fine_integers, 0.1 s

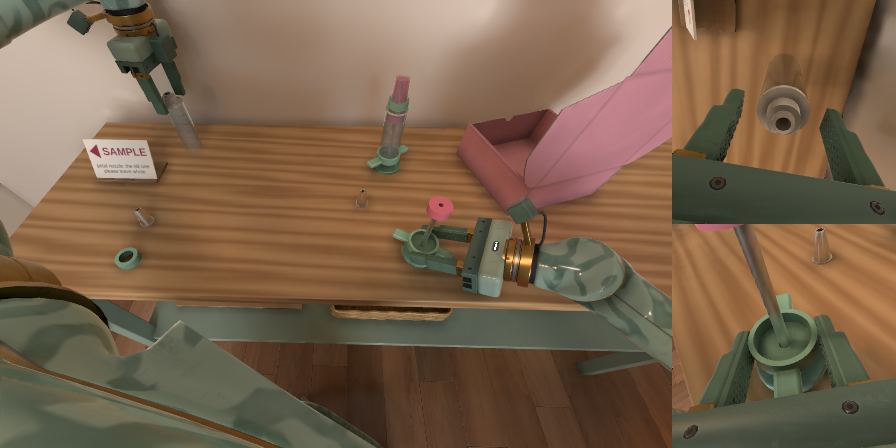R 467 24 30, 0 92 -38, 100 0 0, 49. L 490 590 122, -2 2 -100, 94 35 -1, 63. Base. Head 29 54. Camera 177 35 435, 51 28 -81, 48 -88 0
46672,2409,3003,-14873,-14925,-9949,4922,48965,59013,12161,-17800,-25604,-44,6261,0,0,0,4993,9478

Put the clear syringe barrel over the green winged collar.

46678,2413,2995,-14880,-14916,-9942,3915,48932,59004,10128,-17820,-25616,-73,6261,0,-2,0,4971,9474
